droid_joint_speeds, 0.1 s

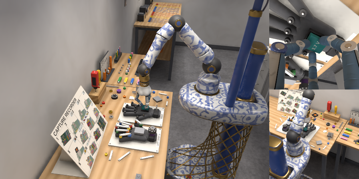R joints 6 40 27 115 -25 34 -142, 441 123 82, -7 4 -100, -100 1 7, 26, tips 0 -17 143, 21 8 145, -22 8 145. Torso joints 590. Base. Camera 295 1400 1013, 14 -83 -54, -98 -18 3

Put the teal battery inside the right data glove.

[-0.02, 0.05, -0.03, 0.00, -0.03, -0.05, 0.02, 0.92, 0.000, 0.000, 0.000, 0.000, 0.000, 0.000, 0.000, 0.000, 0.000, 0.000, 0.000, 0.000, 0.00]
